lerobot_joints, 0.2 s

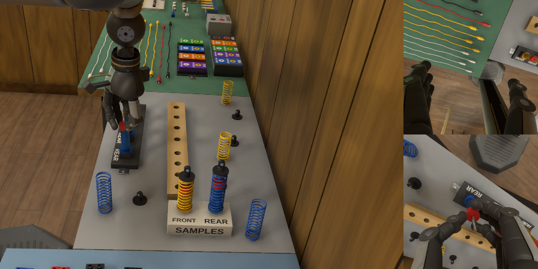R joints 106 44 -115 128 -70 2 58, 402 -183 928, -2 5 -100, -41 91 5, 17, tips 0 -14 143, 23 8 144, 0 21 147, -23 6 144. L joints 140 49 -130 123 -74 26 -114, 445 275 1079, 0 0 -100, 0 -100 0, 126, tips 0 76 145, 23 -74 147, 0 -74 147, -23 -74 147. Torso joints 751. Base. Camera 312 -1001 1451, 27 79 -55, 96 -27 8
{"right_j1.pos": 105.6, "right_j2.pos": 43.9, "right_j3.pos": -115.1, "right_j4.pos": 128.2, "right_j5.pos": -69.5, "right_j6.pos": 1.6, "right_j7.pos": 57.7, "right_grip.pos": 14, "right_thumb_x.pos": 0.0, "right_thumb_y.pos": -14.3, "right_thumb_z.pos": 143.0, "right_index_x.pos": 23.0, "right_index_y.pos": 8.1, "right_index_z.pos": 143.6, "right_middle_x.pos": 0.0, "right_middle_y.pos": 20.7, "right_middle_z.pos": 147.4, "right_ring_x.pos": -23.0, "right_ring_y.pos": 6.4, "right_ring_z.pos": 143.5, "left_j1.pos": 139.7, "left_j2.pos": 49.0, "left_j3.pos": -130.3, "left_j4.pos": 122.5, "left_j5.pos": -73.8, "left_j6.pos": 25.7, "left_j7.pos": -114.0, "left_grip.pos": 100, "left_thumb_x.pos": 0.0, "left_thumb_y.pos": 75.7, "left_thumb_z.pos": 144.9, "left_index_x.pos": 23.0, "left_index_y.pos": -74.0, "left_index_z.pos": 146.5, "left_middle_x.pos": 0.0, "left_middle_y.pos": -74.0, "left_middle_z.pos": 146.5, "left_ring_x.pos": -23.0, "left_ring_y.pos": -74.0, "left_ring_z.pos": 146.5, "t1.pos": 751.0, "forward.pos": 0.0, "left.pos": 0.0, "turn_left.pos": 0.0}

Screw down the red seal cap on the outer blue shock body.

{"right_j1.pos": 104.5, "right_j2.pos": 44.9, "right_j3.pos": -113.9, "right_j4.pos": 129.3, "right_j5.pos": -70.1, "right_j6.pos": -0.2, "right_j7.pos": 86.7, "right_grip.pos": 2, "right_thumb_x.pos": 0.0, "right_thumb_y.pos": -4.4, "right_thumb_z.pos": 138.4, "right_index_x.pos": 23.0, "right_index_y.pos": 7.8, "right_index_z.pos": 143.6, "right_middle_x.pos": 0.0, "right_middle_y.pos": 3.0, "right_middle_z.pos": 141.4, "right_ring_x.pos": -23.0, "right_ring_y.pos": 6.2, "right_ring_z.pos": 143.5, "left_j1.pos": 139.7, "left_j2.pos": 49.0, "left_j3.pos": -130.2, "left_j4.pos": 122.5, "left_j5.pos": -73.8, "left_j6.pos": 25.8, "left_j7.pos": -114.0, "left_grip.pos": 100, "left_thumb_x.pos": 0.0, "left_thumb_y.pos": 75.7, "left_thumb_z.pos": 144.9, "left_index_x.pos": 23.0, "left_index_y.pos": -74.0, "left_index_z.pos": 146.5, "left_middle_x.pos": 0.0, "left_middle_y.pos": -74.0, "left_middle_z.pos": 146.5, "left_ring_x.pos": -23.0, "left_ring_y.pos": -74.0, "left_ring_z.pos": 146.5, "t1.pos": 751.0, "forward.pos": 0.1, "left.pos": 0.0, "turn_left.pos": 0.0}
